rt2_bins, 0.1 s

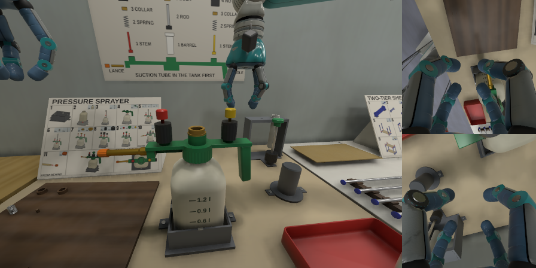R 362 -346 275, 0 -1 -100, 99 -12 0, 51, tips 0 -32 123, 32 0 123, 0 33 123, -33 0 123. L 456 19 332, -1 0 -100, 100 -1 -1, 34, tips 0 24 123, 23 0 123, 0 -24 123, -23 0 123. Base. Head -38 20. Camera 150 -57 316, 75 -58 -33, -61 -79 0

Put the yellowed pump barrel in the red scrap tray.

0 127 148 133 128 128 140 151 128 128 128 128 128 128 128 128 128 128 128 128 128 128 128 128 128 128 185 128 128 128 128 128 128 128 128 128 128 128 128 128 128 128 128 128
